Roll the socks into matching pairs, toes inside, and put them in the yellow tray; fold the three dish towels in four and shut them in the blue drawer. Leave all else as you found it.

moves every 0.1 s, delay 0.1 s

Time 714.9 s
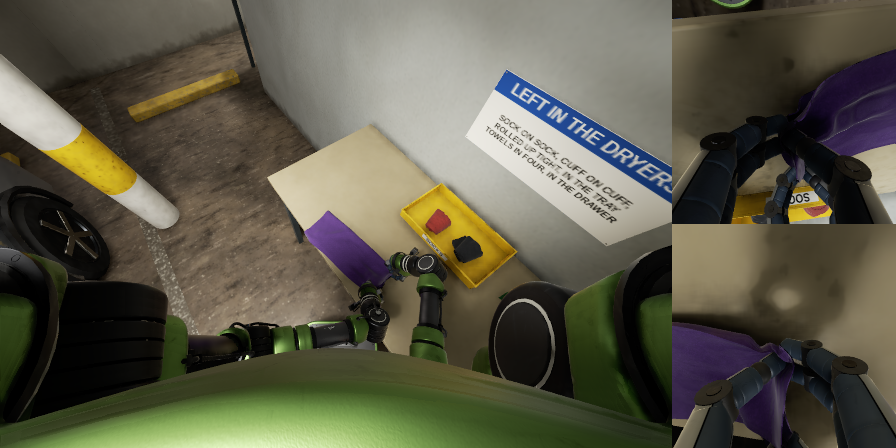C563 R555737319495600502576505435000t500494645i512506647m488506645e547653228 L536736300531590531456485588000t500506646i512494647m488494647e449655249 E500563

R493474508496500498500 L492479506
R492475509496500500500 L491478507
R491476510497500501500 L489477508
R490476511 L488476510
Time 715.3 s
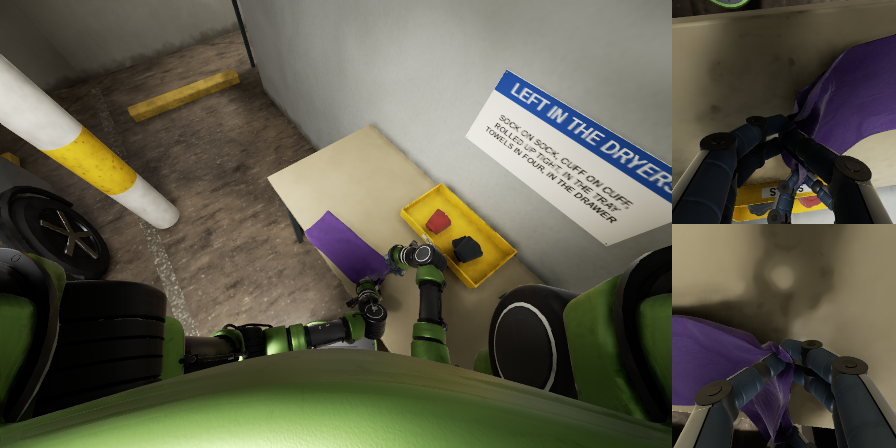C563 R553729321497600497576501435000t500494645i512506647m488505645e549653229 L533729302531590531456485589000t500506646i512494647m488494647e445656249 E500563

R489476512498500502500 L486477511
R488477513498500502500 L486477512
R486478515498500502500 L485478512
R486479515498500502500 L484479512
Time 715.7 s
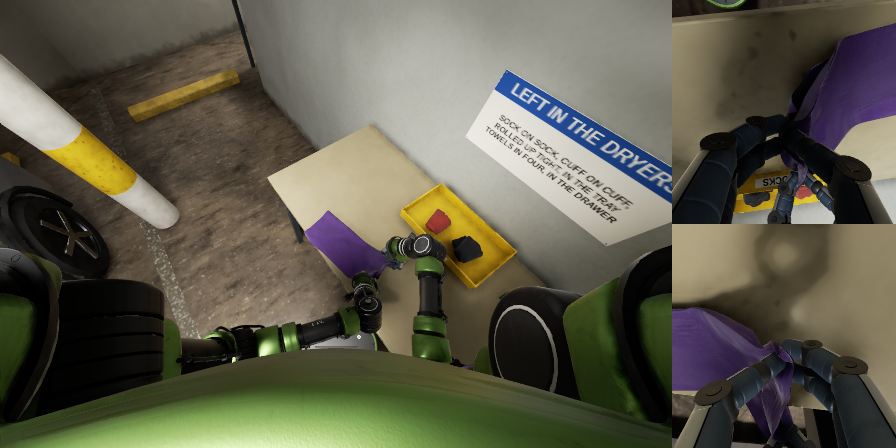C563 R549721326495600495576500435000t500494645i512506647m488505645e551654232 L529721306531590530456485589000t500506646i512494647m488494647e439655247 E500563

R486480516498500502500 L484480513
R486482515 L483482514
R485484515 L483483515
R484485516 L483484515
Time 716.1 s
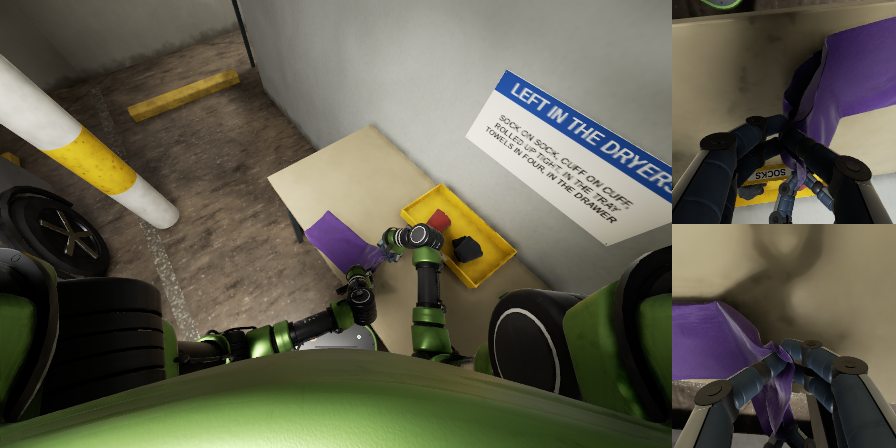C563 R545716330493600493576501435000t500494645i512506647m488505645e552655236 L525716310531590530456485589000t500506646i512494647m488494647e436655245 E500563

R483485517 L482485515
R482486517 L482486516
R482487517 L482487516
R483489516 L483489515
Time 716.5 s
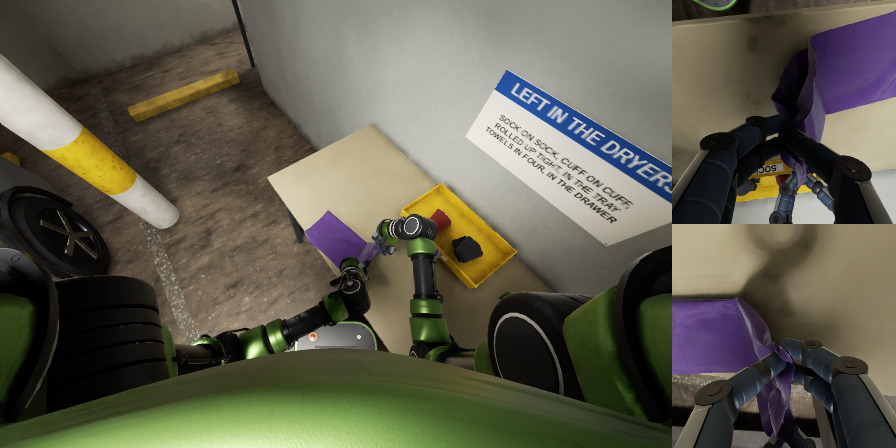C563 R540711335493600493576500435000t500494645i512506647m488505645e553655241 L520712315531590530456485589000t500506646i512494647m488494647e434655243 E500563

R486491514 L485491513
R488494511 L488493510
L492495507
R496498503
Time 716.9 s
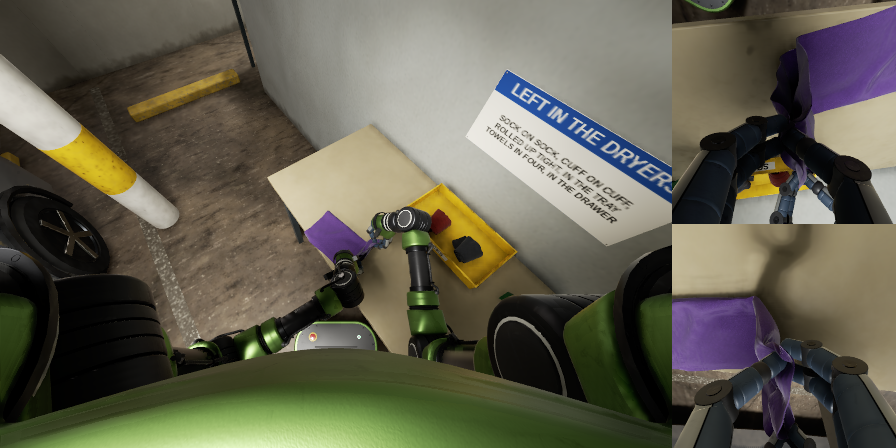C563 R536709340493600493576500435000t500494645i512506647m488505645e554656245 L515709319531590530456485589000t500506646i512494647m488494647e433655241 E500563

hold
hold
hold
B501501500
B508507500
